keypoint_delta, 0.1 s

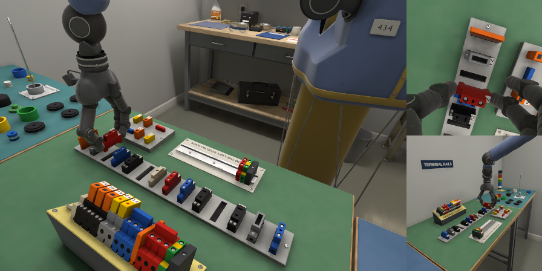R -229 344 486, -1 100 -1, 31 1 95, 62, tips 0 -38 177, 15 58 178, -15 35 179. Camera 418, 3 56 83, 100 -5 0

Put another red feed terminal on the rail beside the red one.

R543479494505500515494500486t500508499i500500500m500487496
